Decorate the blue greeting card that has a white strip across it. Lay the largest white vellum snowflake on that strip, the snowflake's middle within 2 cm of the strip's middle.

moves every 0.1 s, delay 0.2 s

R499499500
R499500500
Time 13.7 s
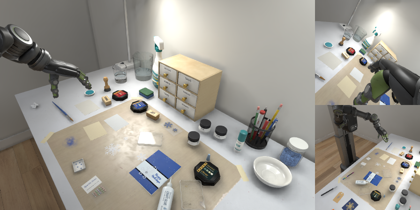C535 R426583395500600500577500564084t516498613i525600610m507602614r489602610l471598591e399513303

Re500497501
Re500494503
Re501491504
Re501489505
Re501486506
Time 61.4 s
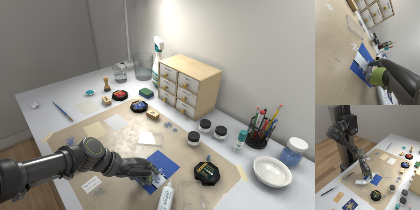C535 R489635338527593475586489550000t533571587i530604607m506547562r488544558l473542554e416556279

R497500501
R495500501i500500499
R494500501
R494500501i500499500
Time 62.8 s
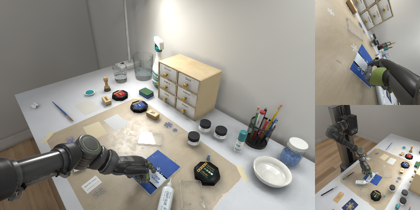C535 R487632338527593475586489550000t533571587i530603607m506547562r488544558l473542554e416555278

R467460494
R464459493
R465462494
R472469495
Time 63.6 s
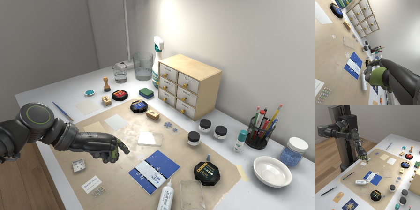C535 R467605335527593476585488551000t533571587i530604607m506547562r488544558l473542554e407555259

hold
hold
Rt500499502
R499499501t499487513i498499501m500498511r500498504
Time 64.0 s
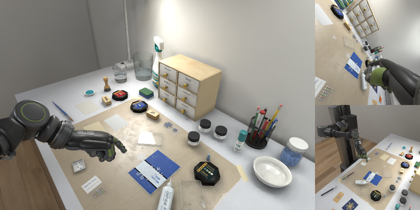C535 R466604334527593475586489550000t533571587i530604607m506547562r488544558l473542554e406555258

Rt494465524i496497502m500507534r500495523l501497511
Rt490446524i495496502m500536549r499514547l500506532
Rt487443515m501550540r499549549l498534541
Rt488457504m501547519r500558531l496556526
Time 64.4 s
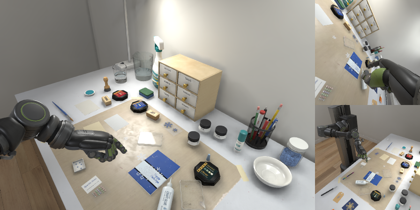C535 R466604334527593475586489550007t531552605i528603608m505546585r488538571l474540560e406555258

Rt492475499m500525503r501543508l498549507
Rt495488498m500514499r502520497
Rr501510497l500510496
Rm500504500l500504498
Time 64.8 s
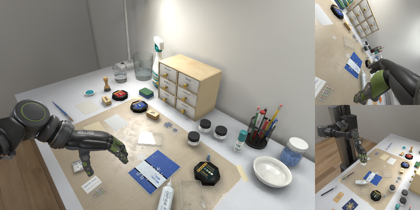C535 R466604334526593475586489550081t518502614i525601609m507597615r488595612l470591594e406555258

Rm500501500
Rt500499500
hold
hold
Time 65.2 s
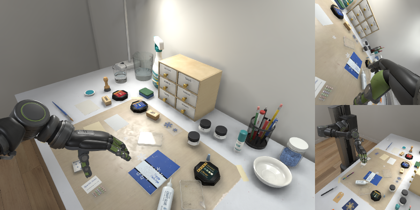C535 R466604334527593475586489550084t516499613i525601609m507602614r489602610l470597591e406555258

hold
hold
hold
hold
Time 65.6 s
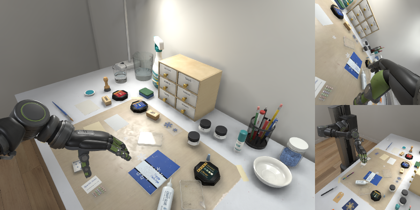C535 R466604334527593475586489550084t516498613i525601609m507602614r489602610l470597591e406555258

hold
hold
hold
hold
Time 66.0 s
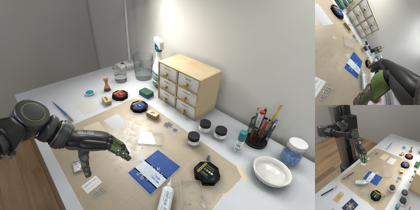C535 R466604334527593475586489550084t516498613i525601609m507602614r489602610l470597591e406555258

done
